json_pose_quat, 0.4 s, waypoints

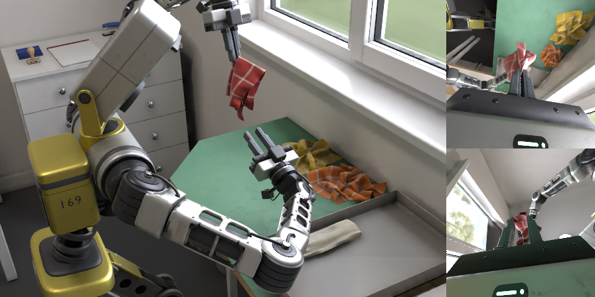R 412 -29 220, -10 90 42, -99 -10 0, 25. L 409 58 407, 3 -29 -96, 100 10 0, 3. Base. Camera -143 -1078 875, 35 79 -50, 90 -43 -5
{"right": {"position": [0.412, -0.029, 0.220], "rotation": [0.564, -0.400, 0.360, 0.627], "gripper": 0.025}, "left": {"position": [0.409, 0.058, 0.407], "rotation": [0.110, 0.664, 0.733, -0.097], "gripper": 0.003}, "base": [0.000, 0.000, 0.000]}

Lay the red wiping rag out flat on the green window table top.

{"right": {"position": [0.395, 0.000, 0.265]}, "left": {"position": [0.409, 0.058, 0.406], "gripper": 0.000}}
